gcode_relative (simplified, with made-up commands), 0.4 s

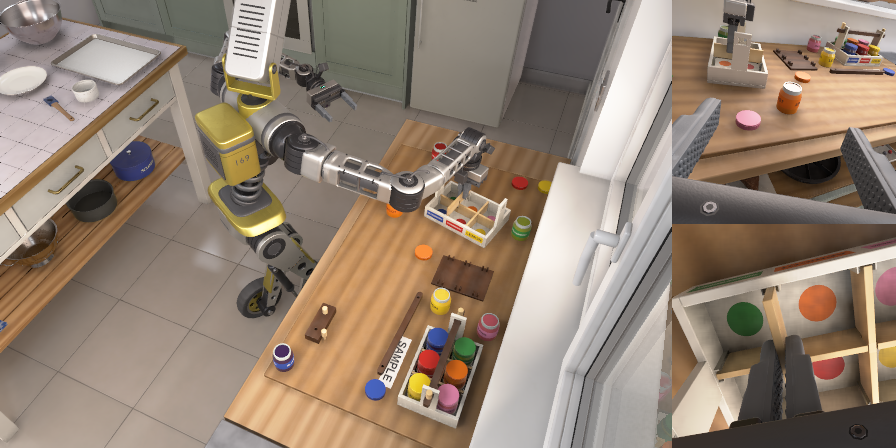R 483 -425 83, 1 1 -100, 26 -96 0, 5. L 335 7 203, 3 -98 -17, -100 -4 0, 90. Base. Camera -510 -1259 1328, 36 57 -74, 82 -57 -4

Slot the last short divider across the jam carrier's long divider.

T1 G91 G1 X0.1 Y0.0 Z-15.4 A0.0 B0.0 C0.0 S0.0
